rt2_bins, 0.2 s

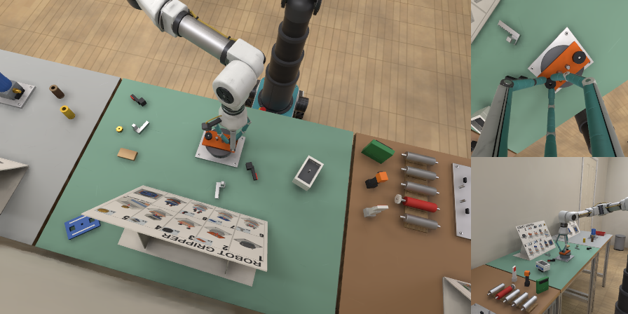R 546 -93 77, 0 0 -100, -95 -31 0, 18, tips 0 -14 199, 15 0 198, -11 12 199. Base. Camera 924 12 875, -38 -9 -92, -29 96 2

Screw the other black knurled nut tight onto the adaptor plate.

0 128 128 127 128 128 44 251 128 128 128 128 131 128 126 126 128 128 128 128
